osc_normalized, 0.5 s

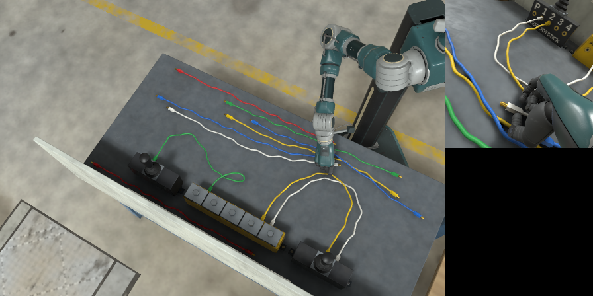R 164 -336 -1, 11 23 -97, 92 -40 0, 11, tips 17 29 106, 17 65 108, 6 43 74, -10 40 66, -21 39 60. Base. Camera 704 -775 1760, -39 1 -92, 23 97 -9

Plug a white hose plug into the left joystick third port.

[-0.003, 0.006, -0.012, 0.000, 0.000, 0.000, 0.78, 0.000, 0.000, 0.000, 0.000, 0.000, 0.000, 0.000, 0.000, 0.000, 0.000, 0.000, 0.000, 0.000, 0.000, 0.000, 0.000, 0.000, 0.000]
